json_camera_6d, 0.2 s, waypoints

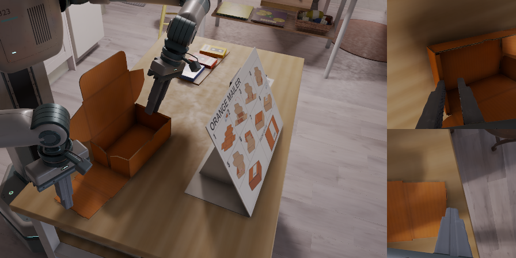R -318 184 854, -12 74 66, -66 44 -61, 0. L -130 -64 1065, -38 81 46, -44 28 -85, 23. Base. Camera 768, 6 -74 -67
{"right": {"position": [-0.318, 0.184, 0.854], "rotation": [0.744, 0.511, -0.430, -0.656, 0.440, -0.613], "gripper": 0.000}, "left": {"position": [-0.130, -0.064, 1.065], "rotation": [0.815, 0.523, -0.251, -0.441, 0.277, -0.854], "gripper": 0.023}, "base": [0.000, 0.000, 0.000]}

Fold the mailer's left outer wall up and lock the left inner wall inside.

{"right": {"position": [-0.322, 0.213, 0.872], "rotation": [0.865, 0.402, -0.300, -0.485, 0.520, -0.703], "gripper": 0.000}, "left": {"position": [-0.131, -0.055, 1.072], "rotation": [0.811, 0.531, -0.244, -0.440, 0.279, -0.854], "gripper": 0.024}, "base": [0.000, 0.000, -0.001]}
